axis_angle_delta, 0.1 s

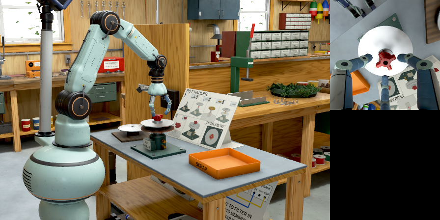R 450 65 201, 0 0 -100, 87 49 0, 65, tips 0 -41 147, 35 20 147, -35 21 147. Base. Camera -618 -1592 615, 55 81 -20, 83 -56 -1

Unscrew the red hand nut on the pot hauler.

position: -0.1 0.1 -1.5; rotation: 0.96 0.23 0.17 0.1; thumb: 0.0 0.0 0.0; index: 0.0 0.0 0.0; middle: 0.0 0.0 0.0
base: 0.0 0.0 0.0
